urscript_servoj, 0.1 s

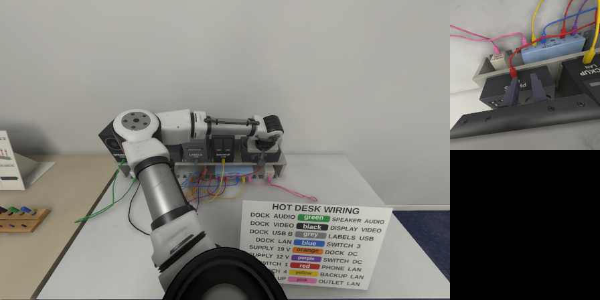R joints -40 108 94 118 -83 -74 -81, 724 -144 191, 36 0 -93, 0 100 0, 25. Torso joints 674. Base. Head 0 43. Camera 253 0 671, 73 0 -68, 0 -100 0
servoj([-0.6913, 1.8874, 1.6398, 2.0594, -1.4532, -1.2959, -1.4209])
rq_move(197)
set_torso([0.674])
set_base([0.000, 0.000, 0.0000])
set_head([-0.0013, 0.7506])

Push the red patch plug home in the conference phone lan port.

servoj([-0.6159, 1.8786, 1.6580, 2.0217, -1.4306, -1.3041, -1.4597])
